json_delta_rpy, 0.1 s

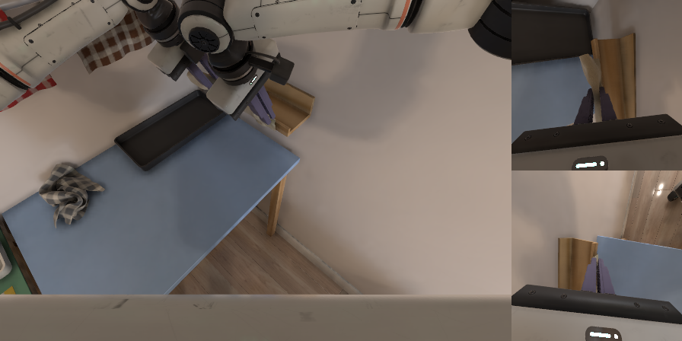R 522 -25 226, 33 -31 -89, -65 61 -45, 4. L 632 99 226, 33 -31 -89, 66 -60 45, 15. Base. Head 0 56. Camera 141 0 573, 56 0 -83, 0 -100 0

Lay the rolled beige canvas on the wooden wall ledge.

{"right": {"position": {"x": 2.9, "y": -2.2, "z": 0.9}, "rotation": {"roll": 0.0, "pitch": 0.0, "yaw": 0.5}, "grip": 0.04}, "left": {"position": {"x": 2.3, "y": -2.7, "z": 0.4}, "grip": 0.10}}
